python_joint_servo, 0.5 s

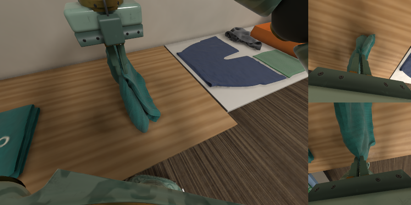R joints 126 -10 -78 78 -114 126 16, 395 124 285, 0 1 -100, 53 -85 -1, 5. L joints 135 31 -110 68 -106 122 24, 594 241 288, -1 1 -100, 53 -85 -1, 6. Torso joints 225. Base. Head 9 54. Camera 188 11 448, 58 9 -81, 15 -99 0
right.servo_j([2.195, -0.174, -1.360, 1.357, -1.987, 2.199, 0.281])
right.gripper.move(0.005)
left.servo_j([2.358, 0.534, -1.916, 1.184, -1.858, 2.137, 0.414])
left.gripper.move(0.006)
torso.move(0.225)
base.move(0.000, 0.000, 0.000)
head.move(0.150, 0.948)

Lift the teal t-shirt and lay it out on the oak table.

right.servo_j([1.954, -0.192, -1.299, 1.463, -2.059, 2.046, 0.466])
right.gripper.move(0.000)
left.servo_j([2.315, 0.588, -2.004, 1.318, -1.925, 2.126, 0.458])
left.gripper.move(0.005)
